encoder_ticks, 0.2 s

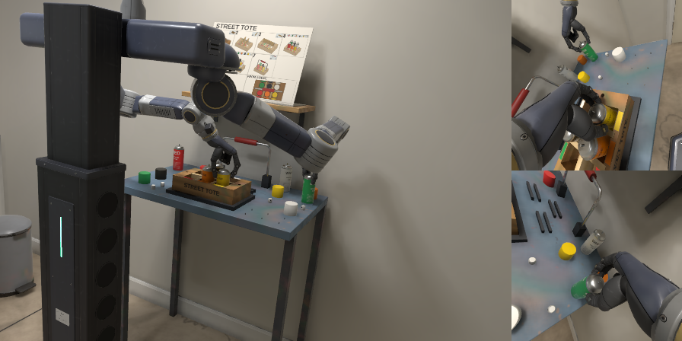R joints 52 68 -70 58 86 -66 -44, 613 -332 99, 0 0 -100, 76 65 0, 38, tips 15 19 124, 24 73 125, 6 72 125, -10 40 64, -21 40 58. L joints 17 70 -94 104 43 -65 49, 411 -81 103, -1 0 -100, -71 70 0, 43, tips 15 -16 125, 24 -75 125, 6 -75 125, -10 -42 56, -22 -42 51. Torso joints 598. Base. Camera -727 -706 460, 88 39 -25, 43 -90 11
2639,2818,1252,2704,3021,1301,1545,38,15,19,124,24,73,125,6,72,125,-10,40,64,-21,40,58,2243,2846,981,3232,2541,1314,2600,43,15,-16,125,24,-75,125,6,-75,125,-10,-42,56,-22,-42,51,598,0,0,2048

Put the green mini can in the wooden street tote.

2654,2844,1244,2762,3025,1287,1601,23,16,38,120,23,64,124,6,64,123,-10,40,61,-20,40,56,2243,2847,982,3234,2541,1311,2602,57,15,-10,125,24,-83,125,6,-82,125,-10,-40,61,-22,-40,55,599,0,0,2048
